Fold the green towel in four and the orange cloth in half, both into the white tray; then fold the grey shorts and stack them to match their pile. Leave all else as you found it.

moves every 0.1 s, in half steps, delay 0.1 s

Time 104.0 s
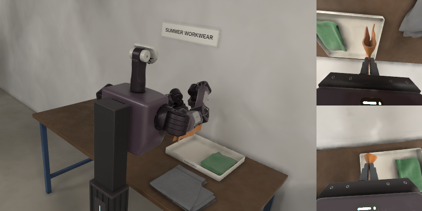C521 R582676676530590532572500431004e562636580 L551677645530590532428500569005e469686608

hold
hold
hold
hold
hold
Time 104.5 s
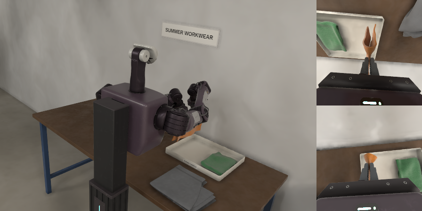C521 R582677677530590532572500431004e562636580 L551677645530590532428500569005e469686608

hold
hold
hold
hold
hold
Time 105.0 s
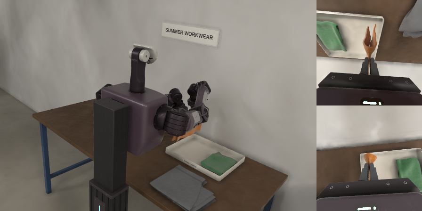C521 R582677677530590532572500431004e562636580 L551677645530590532428500569005e469686608

hold
hold
hold
R495504502 L494504504
R490510508 L491512509
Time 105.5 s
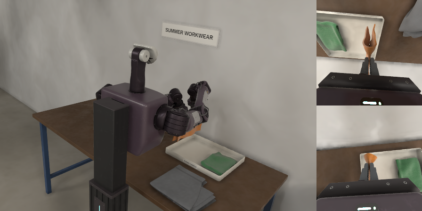C521 R582677677530590532572500431004e562636580 L551677645530590532428500569005e469686607

R484518515 L487520514
R483526518 L485526517
R483534518 L487532518
R486538516 L488538516500498500500
R490542513500498500500 L492542512
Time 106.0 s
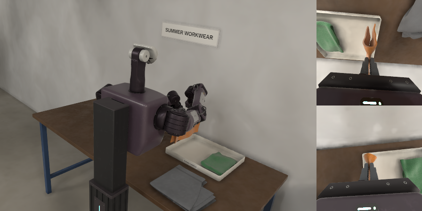C521 R578683682530590531572500431004e559636582 L548683650530590531428500569005e465688607

R492544507502498501500 L497544507
R499544497505498503500 L501544498505500503500
R508542488506498505500 L507542490508500506500
R513540482507500508500 L513540486507500508500
R516538479507500508500 L517538482506500507500
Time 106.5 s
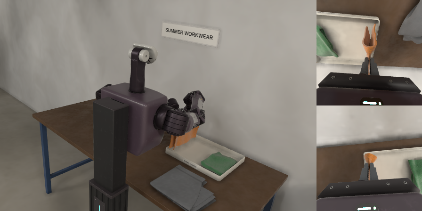C521 R578696683528590534573503432004e559642580 L548696651528590534427496568005e457690609

R519536478507500508500 L519536478506500507500
R520534476507500508500 L522534477507500508500
R523532475507500508500 L522532477507500508500
R523530473506500507500 L523532475506500505500
R523528473506500505500 L525528474505500504500
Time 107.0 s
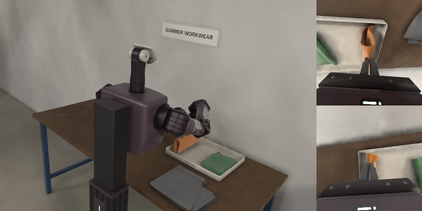C521 R583706678522589540572513432004e566652571 L553706646521589540428486568005e457687616

R523528473506500505500 L525526474505500504500
R526526472506500507500 L526526472505500504500
R526526472506500507500 L526526472506500505500
R526526472506500505500 L526526472506500507500
R526524472506500505500e519508473 L525526474504500506500
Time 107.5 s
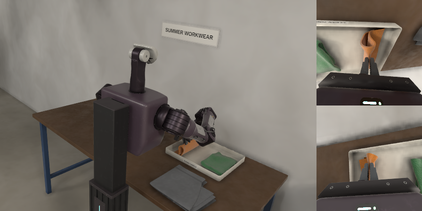C521 R591714671516588545571521433004e571659562 L561714639517588545428479566005e463684619

R526526472505500504500 L526524472505500504500
R526526472505500504500 L526524472505500504500
R524526472505500504500 L526526472505502504500
R526524472505500504500 L525526474505502504500
R526526472505500504500 L525526474505500504500
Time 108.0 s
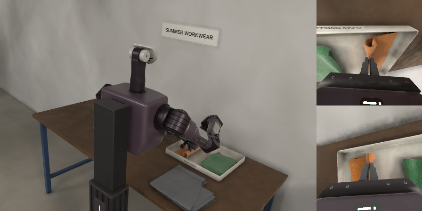C521 R599722664512586549570527434004e576663553 L569722632512586549430472566005e472680618

R525524474505500504500 L526524472503500503500
R523524473505500504500 L523522473503500503500
R522520477505500504500 L520520476503500503500
R517514482503500503500 L516516481503500503500
R509510485 L511510485
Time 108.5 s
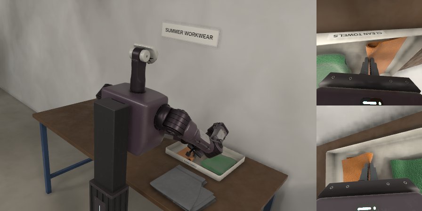C521 R607730656508585553569533436004e578665546 L576730624508585552431467564005e484675612

R504504491 L505504494
R499500497500500500500 L498500499
hold
hold
hold
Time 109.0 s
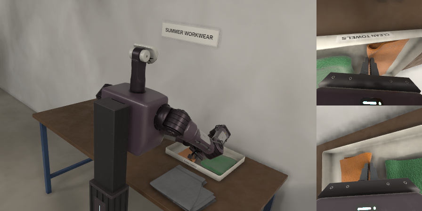C521 R608731655508584553569534436004e578666546 L578731623507585553431466564005e485675611

hold
R497498501
R495498502
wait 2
R498498499
hold
R498498499500500500522 L498498499502500501521
hold
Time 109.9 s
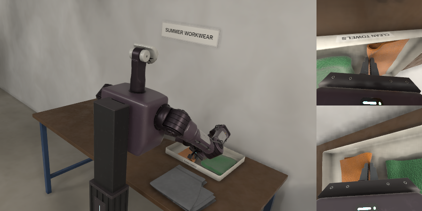C521 R608731656508584553569534436004e578665546 L578731623507585553431466564005e485675611

hold
L496498500
hold
hold
R496494498 L497496497
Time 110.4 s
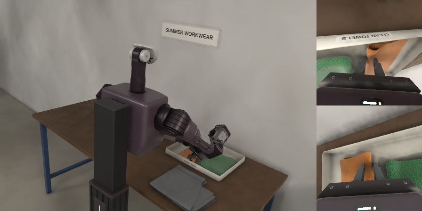C521 R608731656507585553569534436026e578665546 L578731623507584553431465564026e485675611

R496490494 L498492495
R495482487 L496484489
R494474484 L494474484
R493468481 L493468481
R495466478 L494464480
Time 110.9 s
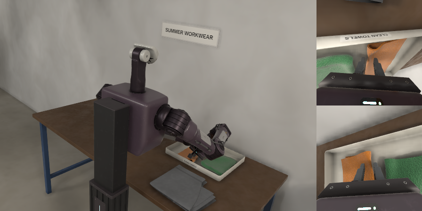C521 R607728654508584553569534436026e579666543 L578728621507584553431465564026e485675611

R495472482 L496472485
R497484492 L497486492
hold
hold
hold
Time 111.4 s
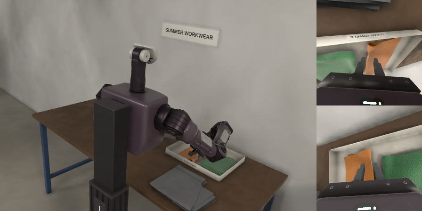C521 R607722650508585553569534436026e581666540 L577722618507584553431465564026e485675611

hold
hold
L496498500
L496498500
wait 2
R496496498 L496496498
R496486498e503484503 L496488498e503488499
R498474499e503470503 L497476501e503476499
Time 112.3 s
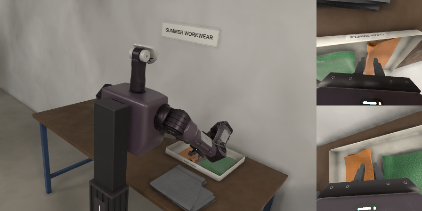C521 R607722650507585553569534436026e581666540 L577722618507584553431465564026e485675611

R498462499e501462507 L497464501e503464499
R496456498e499458506 L496454500e503460499
R496446498e502456505 L498446499e503456499
R498452499e499456506 L498452499e503458499
R498458499e499458506 L498458499e503458499
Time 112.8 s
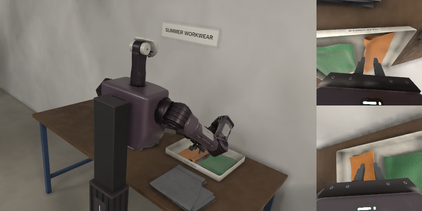C521 R607710650508584553569534436026e582654540 L577710618507584553431465564026e485664611

R498460499e499458506 L496460500e503460499
R498460499e499460506 L496462500e503460499
R496460498e499460506 L496462500e503460499
R496462500e497460505 L498462499e503460499
R496460498e499460506 L498458499e503460499
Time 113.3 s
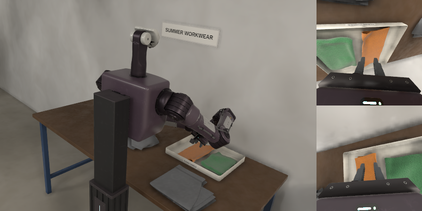C521 R607701650507585553569534436026e582646540 L577701618507584553431465564026e485655611

R496460498e500460504 L498460499e503460499
R498462499e499460506 L496464500e503460499
R498464499e497460505 L496464500e501460498
R496460500e499458506 L496460500e503458499
R496456500e499458506 L498458499e503458499
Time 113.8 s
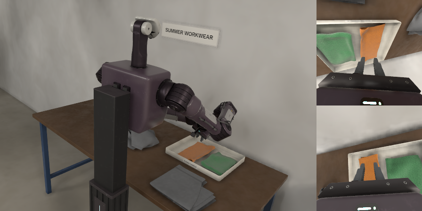C521 R607690650508585553569534436026e582633540 L577689618507584553431465564026e485642611

R496458498e499458506 L498460499e503460499
R496460498e499460506 L496460498e503460499
R498462499e499460506 L496460500e503460499
R496468498e497462505 L496468500e503460499
R496480498e497468505 L497480501e503468497
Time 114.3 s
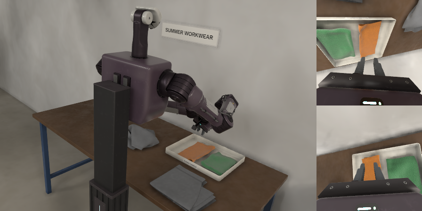C521 R607680650508584553569534436026e582625540 L577680618507584553431465564026e485634611

Le503484497
hold
hold
R497494501
hold
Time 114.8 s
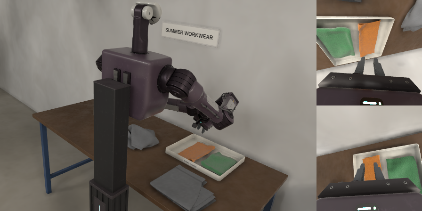C521 R607678650507585553569534436026e581621540 L577678618507584553431465564026e485630611

B500501500
B500506500
B500515499
B500525498
R489496504 B500535498
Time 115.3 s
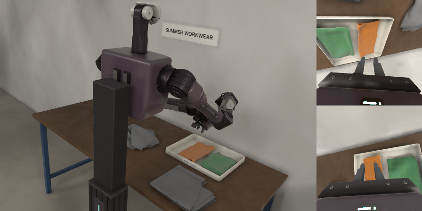C521 R606678651507584553568535436026e579621541 L576677619507584554432465564026e483630613

B499544498
B499551498
B500556497
B500560497
B499564497
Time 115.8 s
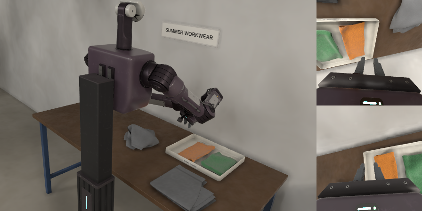C521 R586677667508584553568534435026e560621556 L556677634508584553432465565026e464630629

B499566497
B500566496
L494498499 B500564497
B500561497
B499557497
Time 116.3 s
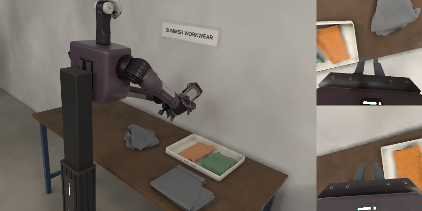C521 R557677690509585553567534434026e527621582 L526677658508584553433465565026e432630655

B499552497
B500544498
B500536498
B500527498
L502498496500500500500 B500518499
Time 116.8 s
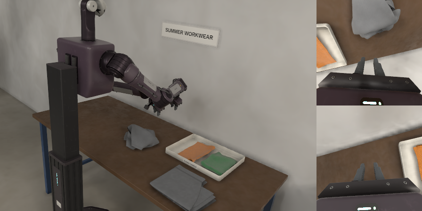C521 R540677704510585552567534433026e511621594 L509677673509584553433466566026e417630668

B500508500
hold
hold
hold
hold
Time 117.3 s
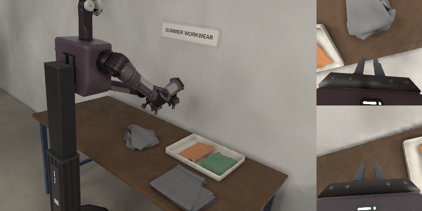C521 R537677706509585553566534433026e508621597 L506677675509584553434465566026e414630671

L494498504
hold
hold
hold
hold
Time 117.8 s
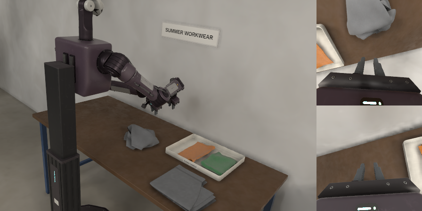C521 R537677707509585553566534433026e508621597 L506677675509584553434466566026e414630672

R498498490498500499500 L491502505499506502503
R498498481496502498504 L484504515498514504505
R499496473495502497500 L478508523496520505500
R500496467495502497507 L477510525495524506504
R502498461494502499500 L477512527494528508500
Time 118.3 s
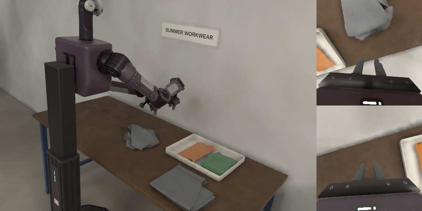C521 R538677703511586550566532432026e508621595 L504679678512585551441465573031e409633674

R504500458492502498508 L477512527494530508503
R503498460493502497500 L477514527494532508500
R502498461493504497500 L477514527494532508500
R499498464492504498500 L479512526494532508500
R498498466492502498504 L481512522494532508503
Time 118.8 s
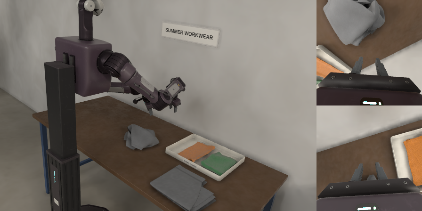C521 R539677692514589544565526428037e510622588 L498683685518589541468466588037e399638677

R497500468492502498500 L484512521494530508500
R496500470493502497500 L487510518496530509500
R497500472495502497500 L488508516498532508500
R497500474496504500503 L488508516500532509500
R494498475496504500500 L489508519500532509500
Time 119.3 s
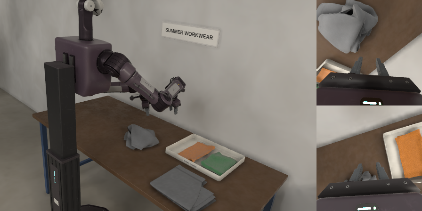C521 R539678684516591538564520426041e510622584 L495686691521593531499469595040e394641675

R494500475496502500500 L491508520501532507503
R494502475496502500500 L492508518501532507500
R493502477496504500500 L492506518501532507500
R495500478496504498500 L492506516500532509500
R495502478496504498503 L493506515502532510500
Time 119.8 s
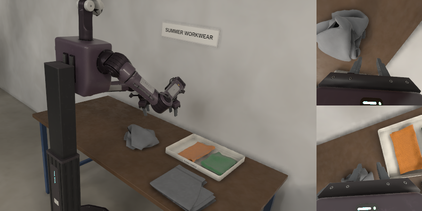C521 R538678677517593534561517423044e510622580 L493688696523594525531469590043e393641676

R492504479496502500500 L494506513503532508500
R491502481496502500504 L493506515501532507500
R493500481494504499500 L493506515501532507500
R494502480 L495506511500532509500
R493502481496502498500 L493508510500532509500
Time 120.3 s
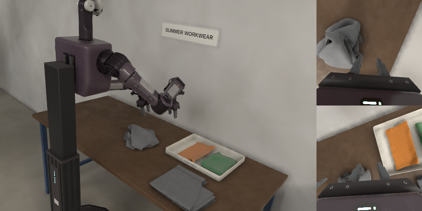C521 R538679671519594529559513420048e510623578 L492691700522596519559471575043e395639678

R494502480496504500503 L495506506501532507500
R493502481496504500500 L493508506500532509500
R493502481496502498500 L491508505500532509500
R493502481496502498500e507492499 L492508503498532508500
R492500483496502500503e511488501 L494508504498532508500
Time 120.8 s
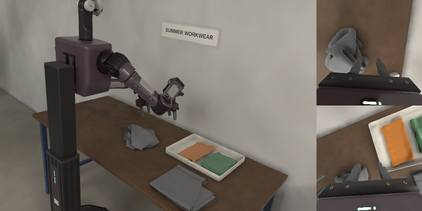C521 R537681666520595525557510418051e510623575 L491693702518597513582477553043e399636682

R492500483496502500500e508488502 L495508502498530510500
R492502483496502500500e506488501 L493510501498530510500
R494502484496502500500e508488502 L493510501498532508500
R492500483495500497503e508490502 L492508503498532508500
R492500483495502497500e508490502 L492508503498532508500
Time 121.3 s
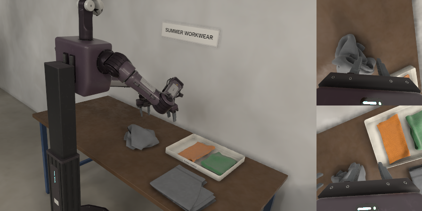C521 R536682661521596520555506417057e513619573 L490697703512599506596487523043e404630686

R493502486e508490502 L493510501498532510500
R493502486496502500500e507490503 L493510501498532510500
R493500486496502500500e506490505 L493508501498532508500
R492500488496502500500e506490505 L494508499497530507500
R492500488496502498503e506490505 L494508499497526507500
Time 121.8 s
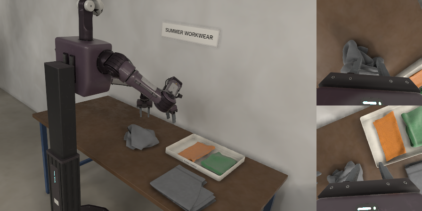C521 R534682658521596516554502416057e515617572 L489700704505600502600495495043e409625687

R493500490e506490505 L494506499499522506500
R494500493498500499500e505492504 L494504499500516504500
Re503494508 L495500497499508502500
hold
L496498500
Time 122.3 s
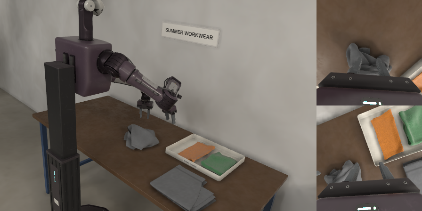C521 R534683656522596514553500415060e516614572 L489702704500600500597500477043e414620688

L496498500
hold
hold
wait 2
R498506499e499510506 L496506498e506500501
R498520499e499524506 L496520498e506516501
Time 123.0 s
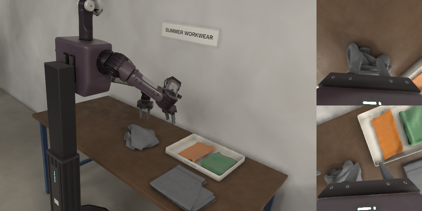C521 R534683656522596514553500415060e516614572 L489702704500600500597500477043e414620688

R496536500e499538506 L496534500e506530501
R496546500e499544506 L496546498e505536498
R498550499e497546505 L496550498e505536498
R498544499e499544506 L496544498e505536498
R496538498500500500500e499542506 L496538500e504536500
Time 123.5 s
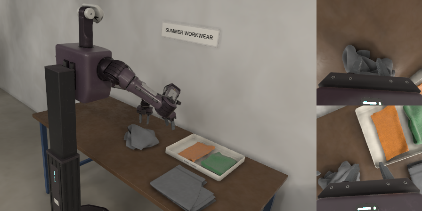C521 R534695656522597514553500415060e516624572 L489714704500600500597500477043e414629687

R496538500e499542506 L495538497e504536500
R496538500e499542506 L495538497e504536500
R496538498e499540506 L496538500e504536500
R498536499e500540504 L496536500e506534501
R498528499e501538507 L496528498e505534503
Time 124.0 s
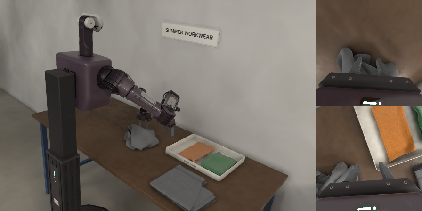C521 R534707656522597514553500415060e516638572 L488726704500600500597500477043e414643687

R497516501e503528508 L498514499e504526502
Le504508500
R496496498
L495498497
R496500498
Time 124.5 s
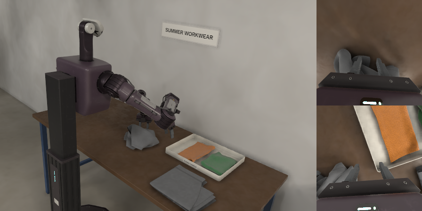C521 R534709656522597514553500415060e516641572 L489728704500600500597500477043e414647688

hold
L494504499500500500505
L488512497
L484516492501500498500
L482512492
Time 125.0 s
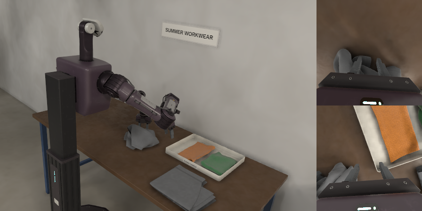C521 R534710656522597514553500415060e516641572 L488730704500600500597500477043e413648688

L485508493
hold
hold
hold
hold
hold
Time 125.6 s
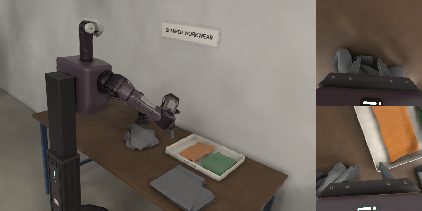C521 R534710656522597514553500415060e516641572 L486732703500600500597500477048e410650688

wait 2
L496500500
L496502500
L496504498
L496506498
L496506498
hold
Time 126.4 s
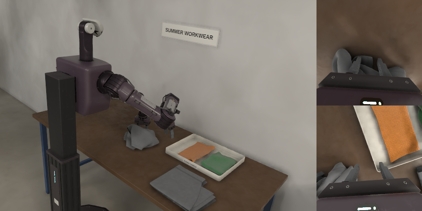C521 R534710656522597514553500415060e516641572 L486734703500600500597500477048e410650687

L496500498
L496502498
L496502498
L496502498
L496502500500500500491
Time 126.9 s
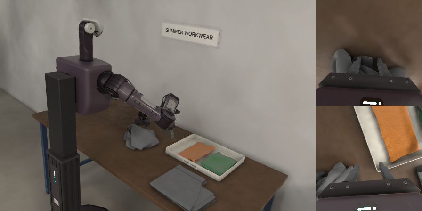C521 R534710656522597514553500415060e516641572 L486734703500600500597500477048e410651687

hold
hold
hold
hold
L496500498
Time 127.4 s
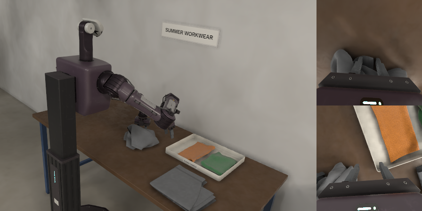C521 R534710656522597514553500415060e516641572 L486735703500600500597500477039e411650687

L496502498500500500491
hold
L498500499501500498497
L498502499
L496504498
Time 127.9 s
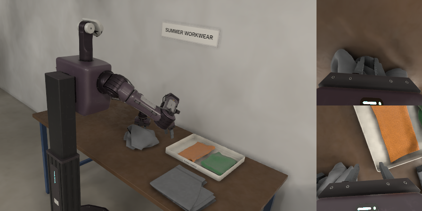C521 R534710656522597514553500415060e516641572 L486735703500600501597500477028e411650687

hold
L496504498498500499492
hold
hold
hold
L497504497500500500490
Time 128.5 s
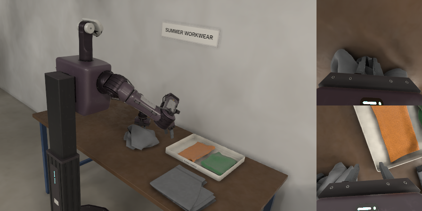C521 R534710656522597514553500415060e516641572 L486735703500600500597500477020e411650687

L496504498500500500490
L496502498
hold
L496504498499500497495
L496504498499500497495
L496504498500500500494
